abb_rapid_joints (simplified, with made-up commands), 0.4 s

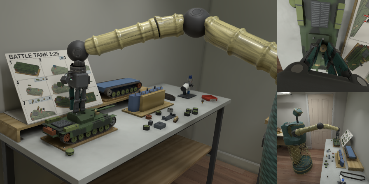R joints 112 12 51 66 -55 -70 -33, 927 -24 127, 0 -1 -100, 96 -27 1, 21. Torso joints 625. Camera 119 772 512, 52 -81 -26, -83 -55 7
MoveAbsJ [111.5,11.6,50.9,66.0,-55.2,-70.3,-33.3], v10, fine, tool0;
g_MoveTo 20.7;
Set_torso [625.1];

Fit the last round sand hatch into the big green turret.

MoveAbsJ [111.2,11.5,50.6,66.1,-55.2,-69.8,-33.3], v20, fine, tool0;
g_MoveTo 17.3;
